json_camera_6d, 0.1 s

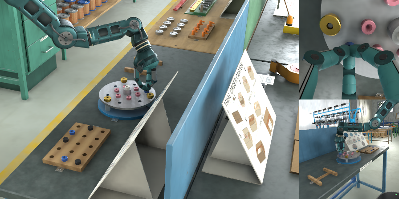R -11 -51 1806, 1 86 50, -71 -35 61, 0, tips 0 -6 153, 6 4 152, -6 4 152. Base. Camera 940, 1 -86 -50
{"arm": {"position": [-0.011, -0.051, 1.806], "rotation": [-0.706, 0.366, -0.607, -0.708, -0.348, 0.614], "gripper": 0.000, "thumb": [0.000, -0.006, 0.153], "index": [0.006, 0.004, 0.152], "middle": [-0.006, 0.004, 0.152]}, "base": [0.000, 0.000, 0.000]}

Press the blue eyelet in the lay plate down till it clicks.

{"arm": {"position": [-0.013, -0.047, 1.808], "rotation": [-0.706, 0.350, -0.615, -0.708, -0.363, 0.606], "gripper": 0.004, "thumb": [0.000, 0.005, 0.146], "index": [-0.007, -0.004, 0.143], "middle": [0.007, -0.004, 0.143]}, "base": [0.000, 0.000, 0.000]}
